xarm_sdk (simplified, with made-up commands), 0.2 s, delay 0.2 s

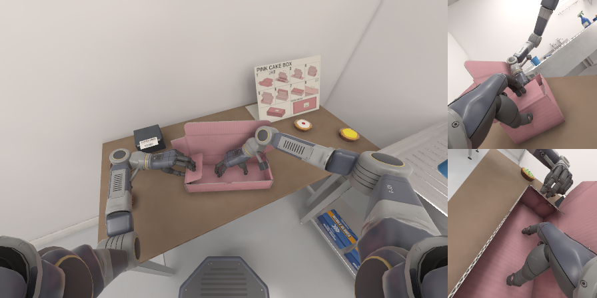R 484 -37 14, -3 1 -100, -5 100 2, 96, tips 15 -10 123, 24 105 124, 7 113 124, -10 40 66, -21 39 60. L 455 142 79, 4 -71 -71, -3 70 -71, 46, tips 15 -16 125, 23 -77 125, 7 -77 126, -10 -40 66, -21 -39 60. Base. Head 0 50. Camera 107 1 629, 64 0 -77, 0 -100 0
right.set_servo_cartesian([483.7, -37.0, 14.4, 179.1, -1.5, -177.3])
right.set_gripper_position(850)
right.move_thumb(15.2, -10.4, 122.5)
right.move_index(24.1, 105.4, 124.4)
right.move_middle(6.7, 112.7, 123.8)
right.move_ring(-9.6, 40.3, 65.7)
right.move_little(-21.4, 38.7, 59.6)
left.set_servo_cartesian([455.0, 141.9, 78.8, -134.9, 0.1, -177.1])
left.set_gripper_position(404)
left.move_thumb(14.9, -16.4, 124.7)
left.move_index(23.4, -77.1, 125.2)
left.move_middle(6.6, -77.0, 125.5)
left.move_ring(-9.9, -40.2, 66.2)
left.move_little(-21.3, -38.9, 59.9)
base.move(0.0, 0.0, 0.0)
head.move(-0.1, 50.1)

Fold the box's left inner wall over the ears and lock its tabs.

right.set_servo_cartesian([481.9, -41.3, -0.4, 180.3, -2.2, -176.9])
right.set_gripper_position(795)
right.move_thumb(15.1, -7.9, 122.8)
right.move_index(24.3, 106.5, 124.3)
right.move_middle(6.2, 87.7, 127.5)
right.move_ring(-9.6, 40.4, 65.4)
right.move_little(-20.9, 38.7, 58.9)
left.set_servo_cartesian([456.2, 141.6, 77.7, -135.0, 0.0, -177.1])
left.set_gripper_position(385)
left.move_thumb(15.3, -18.2, 124.2)
left.move_index(23.5, -77.2, 125.3)
left.move_middle(6.7, -76.6, 125.1)
left.move_ring(-10.0, -40.4, 66.7)
left.move_little(-20.9, -39.7, 59.3)
head.move(0.1, 50.1)
